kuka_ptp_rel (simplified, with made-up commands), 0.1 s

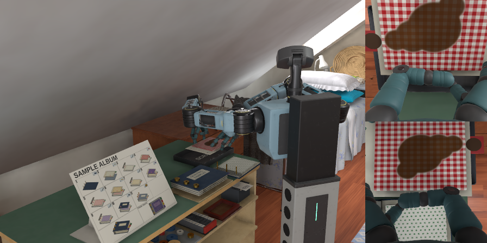R joints 107 -11 -110 88 -99 56 -19, 425 191 93, 38 27 -89, 58 -82 0, 55, tips 18 -92 115, 19 -21 85, -19 38 131, -19 -38 130. L joints 85 42 -84 66 -83 97 150, 542 271 89, -20 -14 -97, -58 82 0, 55, tips 18 92 115, 19 21 85, -19 -38 131, -19 38 131. Torso joints 635. Base. Camera -1498 937 850, 92 -25 -29, -27 -96 -3

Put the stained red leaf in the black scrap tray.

R: PTP_REL {A1 -0.20, A2 -0.16, A3 -0.09, A4 -0.42, A5 0.02, A6 -0.09, A7 -0.24}
R: GRIP(54.5)
L: PTP_REL {A1 -0.04, A2 -0.19, A3 -0.04, A4 -0.53, A5 -0.06, A6 -0.03, A7 -0.35}
